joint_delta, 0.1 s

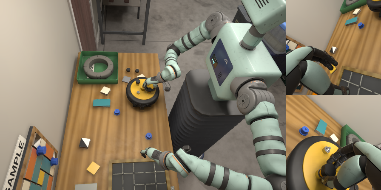R joints 32 18 -56 118 62 -149 142, 361 -50 1008, -1 0 -100, 95 -32 -1, 22, tips 11 22 104, 21 57 105, 5 56 105. L joints 10 89 -18 113 106 -53 3, 399 377 1103, 0 0 -100, -83 56 1, 47, tips 13 -9 105, 20 -69 106, 6 -69 105. Torso joints 408. Base. Camera 522 588 1898, -11 -55 -83, -99 6 9

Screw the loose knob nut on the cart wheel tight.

R497495500499499488506502t501498500i500502500m500500500 L501499499500499499501501t500500500i500500500m500501500 B500500500
